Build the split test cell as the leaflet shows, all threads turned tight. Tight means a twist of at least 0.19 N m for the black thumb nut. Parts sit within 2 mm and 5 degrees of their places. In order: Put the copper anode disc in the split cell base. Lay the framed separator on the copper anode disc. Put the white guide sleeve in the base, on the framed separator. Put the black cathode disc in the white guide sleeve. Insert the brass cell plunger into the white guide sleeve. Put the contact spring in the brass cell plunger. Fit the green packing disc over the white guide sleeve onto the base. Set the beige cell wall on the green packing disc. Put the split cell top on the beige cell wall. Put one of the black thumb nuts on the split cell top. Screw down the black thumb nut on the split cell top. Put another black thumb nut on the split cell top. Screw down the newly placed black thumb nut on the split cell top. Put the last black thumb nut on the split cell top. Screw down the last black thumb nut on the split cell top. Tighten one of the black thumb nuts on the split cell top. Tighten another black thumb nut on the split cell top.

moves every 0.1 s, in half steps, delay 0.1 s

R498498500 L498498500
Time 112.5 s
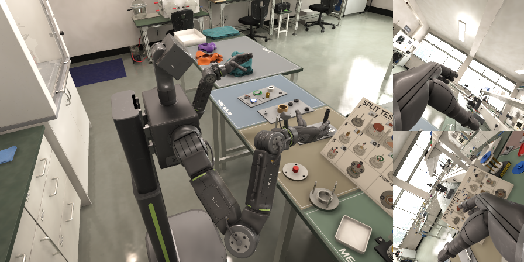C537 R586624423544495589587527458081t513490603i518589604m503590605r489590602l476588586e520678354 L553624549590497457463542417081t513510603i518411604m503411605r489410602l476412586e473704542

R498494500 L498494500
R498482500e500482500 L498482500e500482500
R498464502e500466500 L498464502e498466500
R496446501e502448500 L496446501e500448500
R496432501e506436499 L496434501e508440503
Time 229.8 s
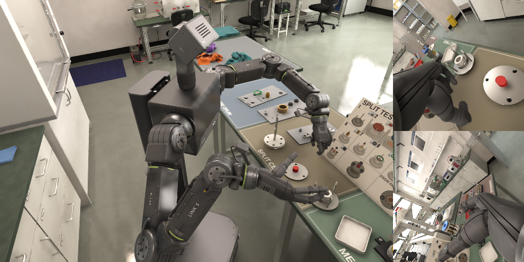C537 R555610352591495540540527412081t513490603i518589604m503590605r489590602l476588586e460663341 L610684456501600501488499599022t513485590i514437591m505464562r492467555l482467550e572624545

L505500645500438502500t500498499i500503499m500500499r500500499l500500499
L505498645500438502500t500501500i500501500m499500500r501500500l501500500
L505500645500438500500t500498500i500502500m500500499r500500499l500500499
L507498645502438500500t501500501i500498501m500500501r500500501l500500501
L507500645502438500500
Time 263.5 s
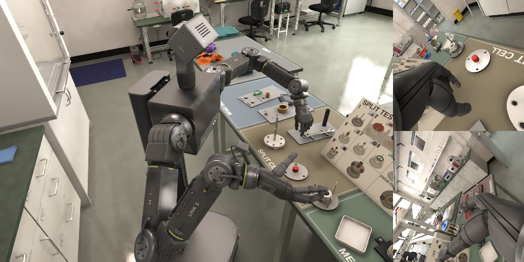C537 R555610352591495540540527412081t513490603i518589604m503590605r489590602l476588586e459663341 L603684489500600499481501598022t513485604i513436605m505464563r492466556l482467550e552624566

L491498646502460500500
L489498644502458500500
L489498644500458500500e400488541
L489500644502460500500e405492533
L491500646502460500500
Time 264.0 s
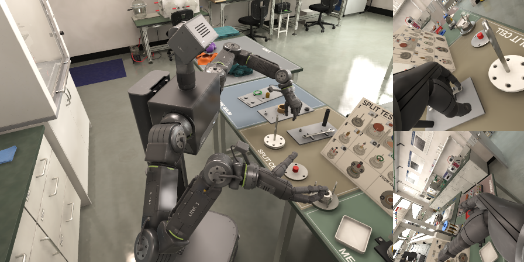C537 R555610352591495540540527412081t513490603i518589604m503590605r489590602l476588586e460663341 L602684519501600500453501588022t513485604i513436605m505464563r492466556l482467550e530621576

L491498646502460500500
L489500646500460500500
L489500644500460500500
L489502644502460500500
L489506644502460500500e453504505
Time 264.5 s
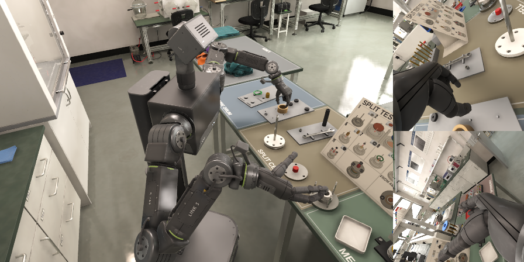C537 R555610352591495540540527412081t513490603i518589604m503590605r489590602l476588586e460663341 L600684550500600500430501571022t513485604i513436605m505464563r492466556l482467550e515620579

L489512644502460500500
L489516642500458500500
L490520640502458500500
L490522640502458500500
L490522640502460500500
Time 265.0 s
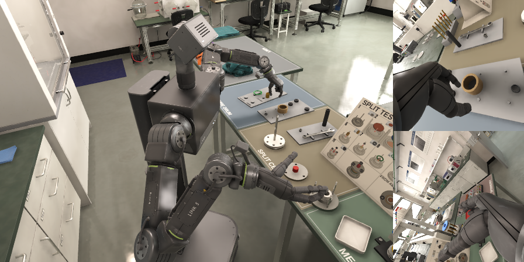C537 R555610352591495540540527412081t513490603i518589604m503590605r489590602l476588586e460663341 L598688579500600500412500548022t513485604i513436605m505464563r492466556l482467550e510622579

L490522638502462500500
L491520630502464498500
L493516606502470498500
L496510576502476498500
L497504544
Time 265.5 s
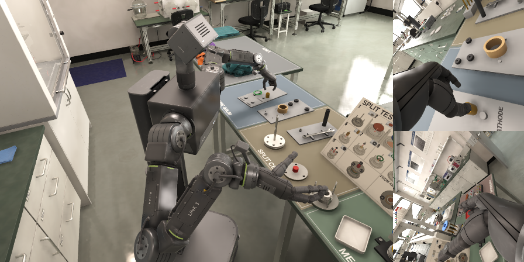C537 R555609352591495540540527412081t513490603i518589604m503590605r489590602l476588586e460663341 L597692604500600499403500525022t513485604i513436605m505464563r492466556l482467550e513625579

hold
L499498504502498500500
hold
hold
hold
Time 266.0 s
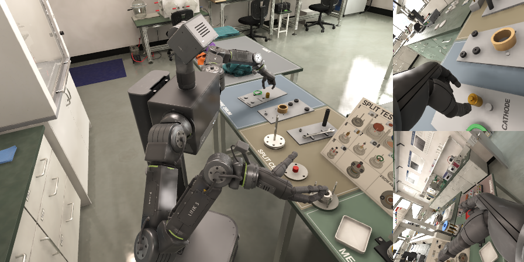C537 R555609352592495540540527412081t513490603i518589604m503590605r489590602l476588586e460663341 L597692607500600500402500522022t513485604i513436605m505464563r492466556l482467550e514625579

hold
hold
L499498496
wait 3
L496508499
L496518499
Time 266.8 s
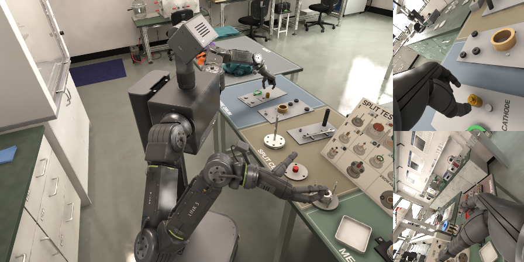C537 R555609352592495540540527412081t513490603i518589604m503590605r489590602l476588586e460663341 L597692607500600500402500522022t513485604i513436605m505464563r492466556l482467550e514625579

L496534499
L498544502
L498542502
L498534502
L498520500
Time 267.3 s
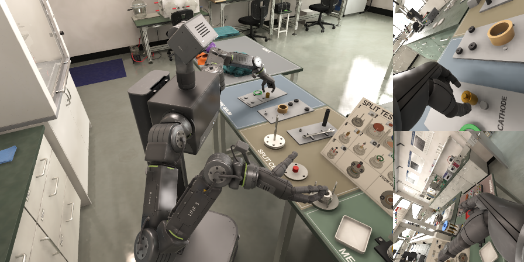C537 R555609352592495540540527412081t513490603i518589604m503590605r489590602l476588586e460663341 L597699607500600500403500522022t513485604i513436605m505464563r492466556l482467550e516628578

hold
L498502498
hold
Lt500497500i500502500
Lt500494500i500504500
Li500504500
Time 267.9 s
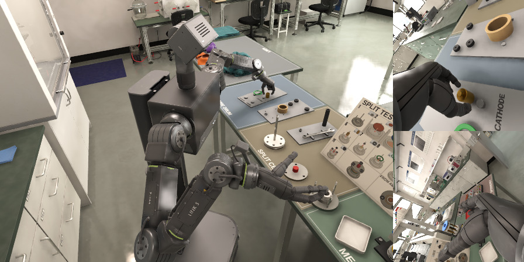C537 R555609352592495540540527412081t513490603i518589604m503590605r489590602l476588586e460663341 L597702607500600500403500522021t513484604i513437605m505464563r492466556l482467550e517629578

Lt500495500i500504500
Lt500496500i500504500
Lt500496500i500504500
L498498500t500496500i500504500
Lt500501500i499500500
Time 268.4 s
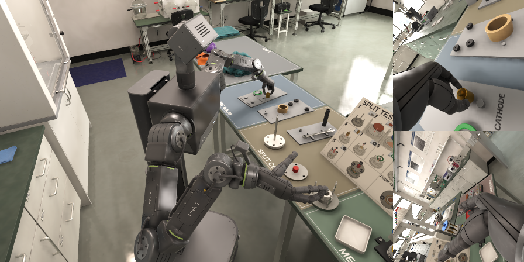C537 R555609352592495540540527412081t513490603i518589604m503590605r489590602l476588586e460663341 L597702607500600500402500522011t513477605i513443605m505464563r492466556l482467550e517629578

Lt500496499i500504499m500500499r500500499
Lt500491498i501509498m500500498r500500497l500500498
Lt501488497i502511497m500500497l501500498
Lm500500497l501500498
Lt501488497i502512497m500500497r500500498l501500498
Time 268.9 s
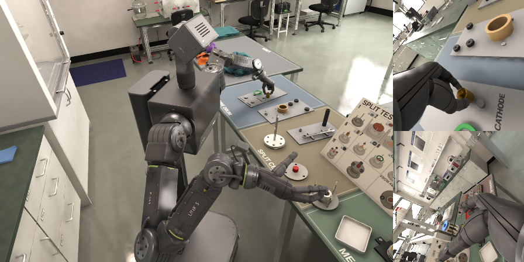C537 R555609352592495540540527412081t513490603i518589604m503590605r489590602l476588586e460663341 L597702607500600500403500522009t513476604i513444605m505464560r492466553l482467548e517629578

Lm500500497r500500498
Li501511497r500500498l500500498
Lm500500497r500500498l500500498
hold
L498494500m500500498r500500498l500500498
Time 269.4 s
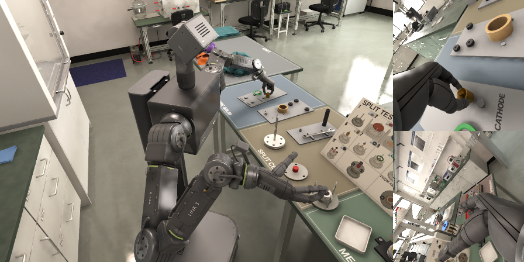C537 R555609352592495540540527412081t513490603i518589604m503590605r489590602l476588586e460663341 L597702607500600500403500522009t513476605i513445605m506464556r492466550l482467546e517629578

L498488500
L498474498m500499498r500499498l500499499
L497456493498502500500
L498444475498508500500
L500440449500514500500
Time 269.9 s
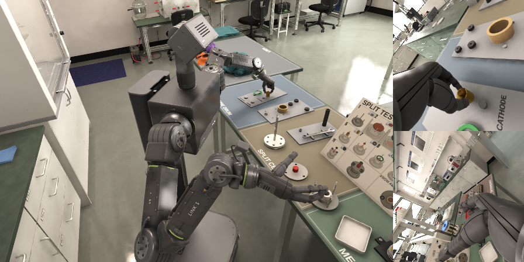C537 R555609352592495540540527412081t513490603i518589604m503590605r489590602l476588586e460663341 L597698606500600500403500523010t513476605i513445605m506463553r492465548l482466544e515627579

L503444417500524500500r499499499l500499499
L503452391500532500500
L504458373500536500500
L506462365498538500500
L506462363498540500500
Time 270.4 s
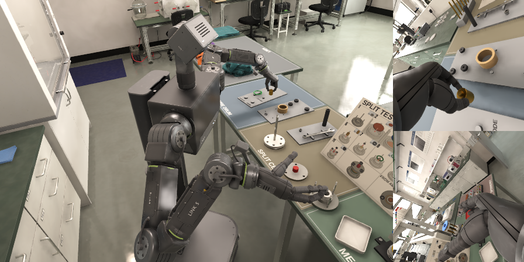C537 R555609352592495540540527412081t513490603i518589604m503590605r489590602l476588586e460663341 L598687588500600501409500541010t513476605i513445605m506463553r491465547l482465543e509621579

L504464361498540500500
L504466361498540500500
L505472359498540500500
L505478359498540500500
L507486357498540500500
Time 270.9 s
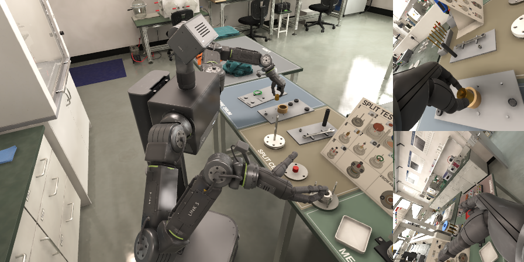C537 R555609352592495540540527412081t513490603i518589604m503590605r489590602l476588586e460663341 L599681559500600501424500564010t513476605i513445605m506463553r491465547l482465543e512619579

L507492357498540500500
L505496355498540500500
L505498355498540500500
L505498357498540500500
L505498357498540500500
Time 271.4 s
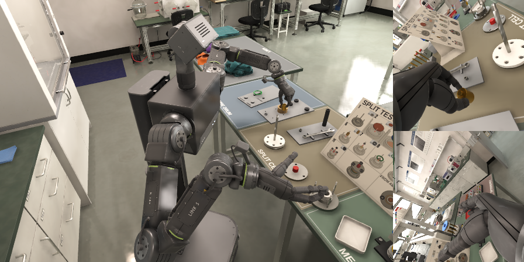C537 R555610352592495540540527412081t513490603i518589604m503590605r489590602l476588586e460663341 L601680529500600500445500583010t513476605i513445605m506463553r491465547l482465543e525619577

L505498357498540500500
L505498357498540500500
L505496357498540500500
L505496357500540500500
L505498359500540500500
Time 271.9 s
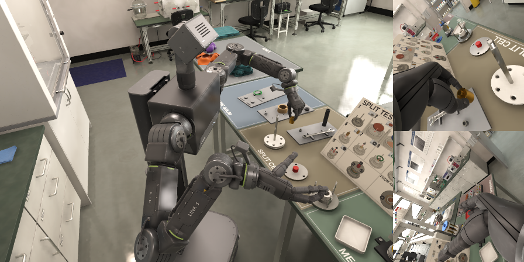C537 R555610352592495540540527412081t513490603i518589604m503590605r489590602l476588586e460663341 L602680500500600500471500596010t513476605i513445605m506463553r491465547l482465543e545623570

L505498357498540500500e607516428
L505498357498540500500e604508418
L507496357498540500500
L506496359500540498500
L505498359500540498500
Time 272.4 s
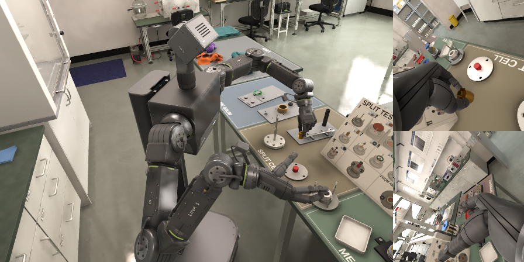C537 R555610352592495540540527412081t513490603i518589604m503590605r489590602l476588586e460663341 L604680470499600500500500600010t513476605i513445605m506463553r491465547l482465543e567626552

L505498359498538498500
L505498359498538500500
L505498359498538500500e561514362
L505498359498540500500e552508350
L505498359498540500500
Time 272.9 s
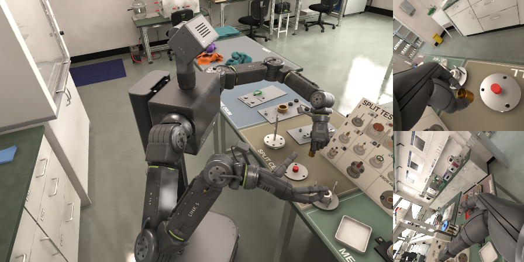C537 R555610352592495540540527412081t513490603i518589604m503590605r489590602l476588586e459663341 L605680440499600500528500596010t513476605i513445605m506463553r491465547l482465543e582629524

L506498361498538498500
L506496363498538498500
L505498381498532498500
L502498409498526500500
L501498443498516500500t500488496r500499500
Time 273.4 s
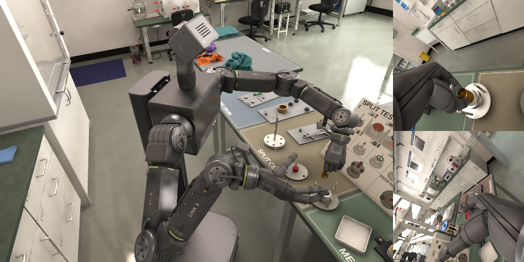C537 R555610351592495540540528412081t513490603i518589604m503590605r489590602l476588586e459663341 L606680414499600500551500586010t513476605i513445605m506463553r491465547l482465543e585630497

L500498474
hold
L500498502500500498500
hold
hold
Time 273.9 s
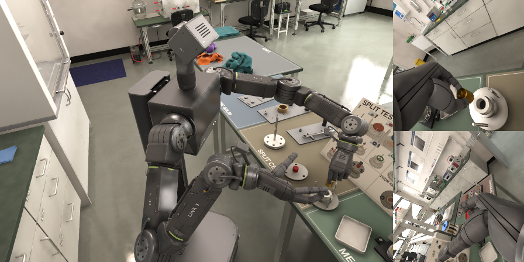C537 R555610351592495540540527412081t513490603i518589604m503590605r489590602l476588586e459663341 L607680407499600500557501582010t512476604i513444605m506463553r491464547l482465543e583631487

hold
hold
L499498506
L499498508
hold
L499498506
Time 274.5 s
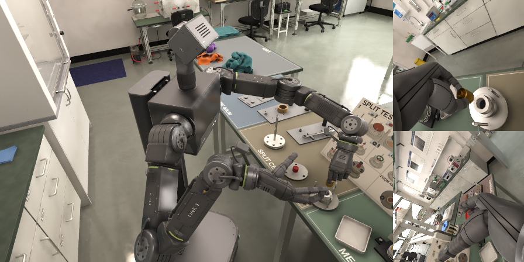C537 R555610351592495540540528412081t513490603i518589604m503590605r489590602l476588586e459663341 L607680407499600500557500582010t512476604i513444605m506463553r491464547l482465543e583631487

hold
hold
L499506504
L497514504
L497530506
L497540506
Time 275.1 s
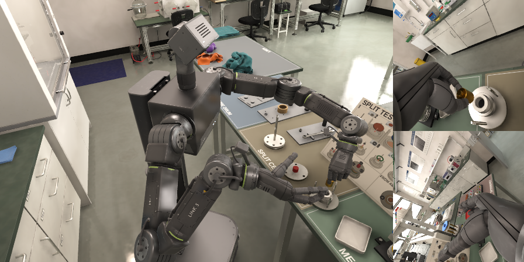C537 R555610351592495540540528412081t513490603i518589604m503590605r489590602l476588586e459663341 L607681407499600500557500582010t512476604i513444605m506463553r491464547l482465543e583632487

L499546506e495518493
L499540504500500498500
L497530504
L497518504
L497510504
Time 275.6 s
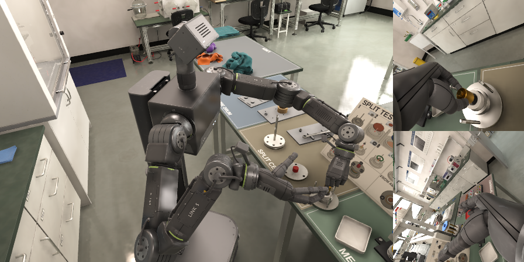C537 R555610351592495540540527412081t513490603i518589604m503590605r489590602l476588586e459663341 L607690408500600500557500582010t512476604i513444605m506463553r491464547l482465543e583635487

hold
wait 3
L498498502498500500500
hold
L498502502
L500506502
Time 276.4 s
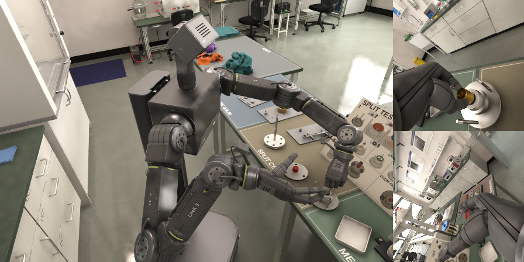C537 R555610351592495540540528412081t513490603i518589604m503590605r489590602l476588586e459663341 L607691407500600500557500582010t512476604i513444605m506463553r491464547l482465543e583636487

L500508502
L498510502
L498510502
L497510504
L497510504
